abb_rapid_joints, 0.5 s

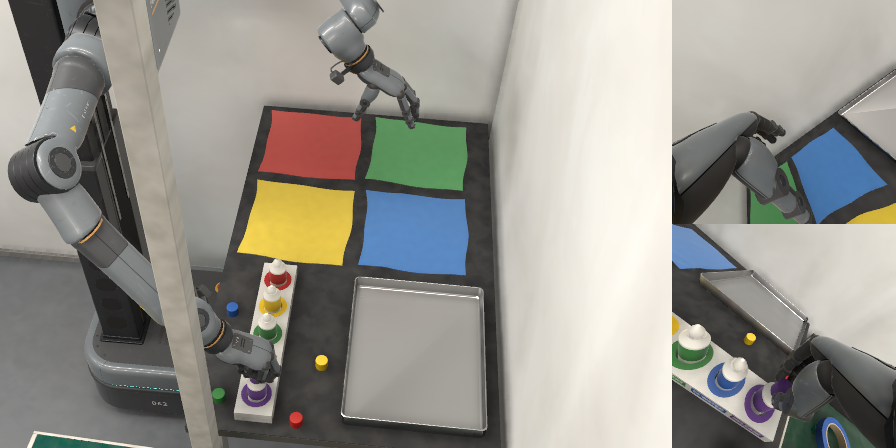R joints -17 86 -39 86 27 6 56, 388 -583 106, 2 0 -100, 100 1 2, 16, tips 16 30 123, 25 62 124, 6 62 124, -13 42 57. L joints 79 29 -68 80 -132 77 -111, 601 -74 345, 0 0 -100, -100 0 0, 96, tips 17 13 122, 29 -106 123, 6 -107 125, -18 -107 121. Torso joints 842. Base. Camera 587 -1446 1492, -4 68 -74, 100 8 2
T_ROB_R: MoveAbsJ [-16.7,85.9,-38.9,86.2,27.0,6.0,55.9], vmax, fine, tool0;
T_ROB_R: g_MoveTo 15.6;
T_ROB_R: Set_thumb [16.3,30.1,123.1];
T_ROB_R: Set_index [24.9,61.8,124.2];
T_ROB_R: Set_middle [5.6,62.5,123.7];
T_ROB_R: Set_ring [-13.5,41.8,56.7];
T_ROB_L: MoveAbsJ [78.5,28.8,-67.6,80.5,-131.9,77.1,-111.0], vmax, fine, tool0;
T_ROB_L: g_MoveTo 96.0;
T_ROB_L: Set_thumb [16.8,12.6,122.0];
T_ROB_L: Set_index [29.1,-106.0,123.5];
T_ROB_L: Set_middle [5.6,-106.9,124.6];
T_ROB_L: Set_ring [-18.0,-107.0,121.0];
Set_torso [842.3];
Set_base [0.0,0.0,0.0];

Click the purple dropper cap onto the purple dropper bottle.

T_ROB_R: MoveAbsJ [-18.5,86.6,-37.4,87.3,27.2,5.6,55.9], vmax, fine, tool0;
T_ROB_R: g_MoveTo 1.2;
T_ROB_R: Set_thumb [19.9,55.5,113.6];
T_ROB_R: Set_index [24.0,48.9,119.6];
T_ROB_R: Set_middle [5.6,50.2,118.5];
T_ROB_R: Set_ring [-13.3,41.1,57.5];
T_ROB_L: MoveAbsJ [78.5,28.9,-67.6,80.7,-131.9,77.2,-111.0], vmax, fine, tool0;
